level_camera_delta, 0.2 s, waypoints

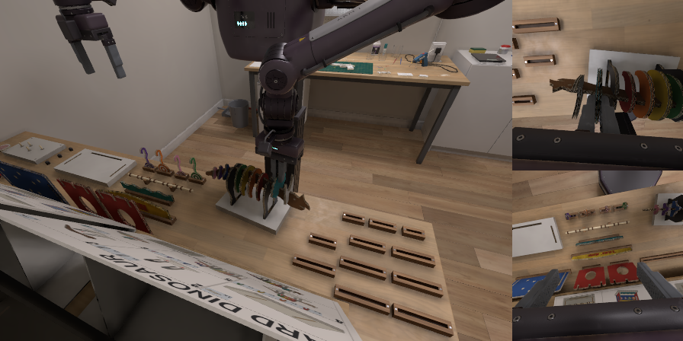R -396 162 620, 0 100 0, 90 0 -44, 110. L 41 415 475, 0 100 0, -87 0 50, 6. Base. Camera 586, -3 64 77, 100 5 0

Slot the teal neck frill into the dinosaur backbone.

R500500500 L501506499500500500494 B500500500
